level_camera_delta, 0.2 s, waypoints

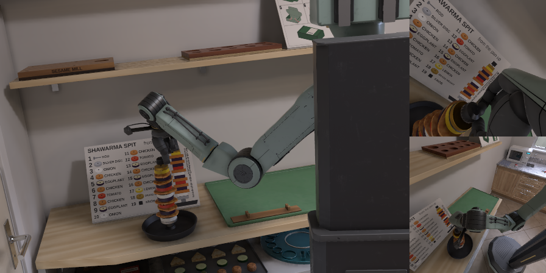R -171 490 1415, 16 99 1, -5 0 100, 0, tips 21 42 127, 25 64 128, 8 54 75, -14 52 67. Base. Camera 1617, -3 28 96, 100 9 0

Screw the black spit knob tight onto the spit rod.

R497501496500500499500t504500500i500502500m500500500r500500500 B500500500
